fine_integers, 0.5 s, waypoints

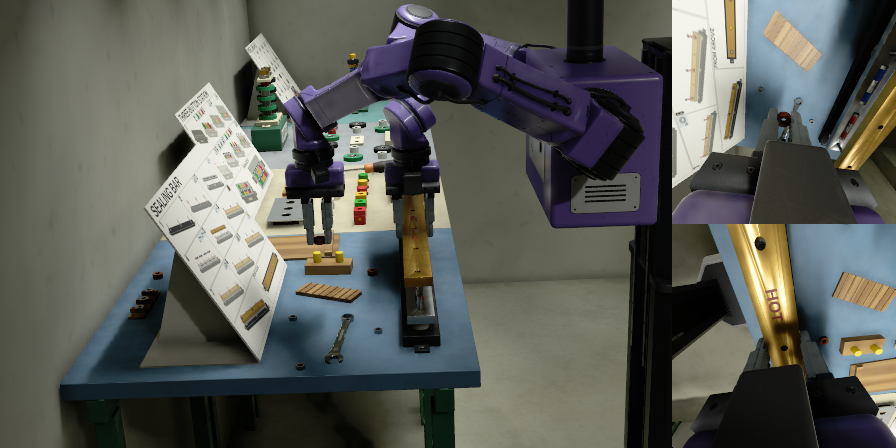R 348 8 114, 0 0 -100, 100 1 0, 44. L 509 120 147, 0 0 -100, -100 -2 0, 19. Base. Camera 346 1603 655, 9 -95 -31, -100 -7 -6
34831,804,11375,-22076,-22330,65,4371,50916,12007,14716,-22443,21934,36,1866,0,0,0

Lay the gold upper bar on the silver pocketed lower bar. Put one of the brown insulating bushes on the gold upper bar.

34718,787,10159,-22050,-22334,72,3809,50897,11991,14733,-22440,21933,39,1378,1,0,5
